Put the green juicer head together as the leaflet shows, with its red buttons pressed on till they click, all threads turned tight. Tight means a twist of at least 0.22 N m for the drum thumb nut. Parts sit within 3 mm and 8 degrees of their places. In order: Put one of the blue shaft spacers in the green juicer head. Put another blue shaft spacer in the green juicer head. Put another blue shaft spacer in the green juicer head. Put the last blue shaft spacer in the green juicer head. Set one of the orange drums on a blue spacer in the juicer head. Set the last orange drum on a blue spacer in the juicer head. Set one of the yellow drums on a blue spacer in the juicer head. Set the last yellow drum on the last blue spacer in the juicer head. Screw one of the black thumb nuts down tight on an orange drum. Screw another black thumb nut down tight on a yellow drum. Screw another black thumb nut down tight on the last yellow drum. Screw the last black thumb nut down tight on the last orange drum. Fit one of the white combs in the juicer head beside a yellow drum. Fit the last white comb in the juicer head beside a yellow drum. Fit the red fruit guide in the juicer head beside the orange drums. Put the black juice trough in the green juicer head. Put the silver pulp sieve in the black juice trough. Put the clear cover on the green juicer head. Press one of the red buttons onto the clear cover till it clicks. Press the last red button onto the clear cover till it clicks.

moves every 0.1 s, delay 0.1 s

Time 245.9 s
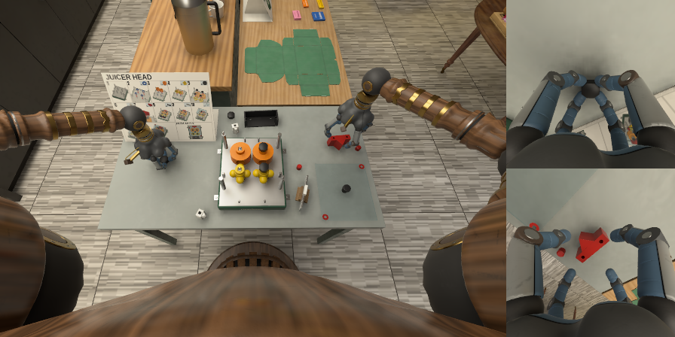C564 R597700391500600500490500599104t500438679i561500679m500562679r438500679e647603302 L402718368501600500401501483031t500525678i525500678m500475677r475500678e347586303 E500564

L500493499e501494504
L500486499
L500477499
L502470498500498500500
L512467496500492500500
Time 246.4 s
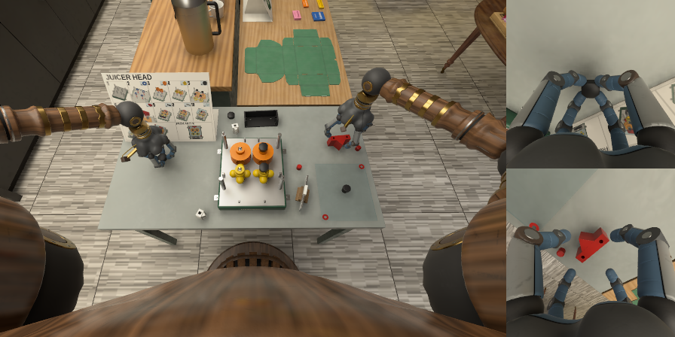C564 R597700391500600500490500599104t500438679i561500679m500562679r438500679e647603302 L402708368500600500402500482031t500525678i525500678m500475677r475500678e345579302 E500564

L525469492499484500500
L537475489499476500500e503517499
L546481487500470500500e506528500
L550485485500467500500r517501492e512526509
L551486485500467500500e515523514
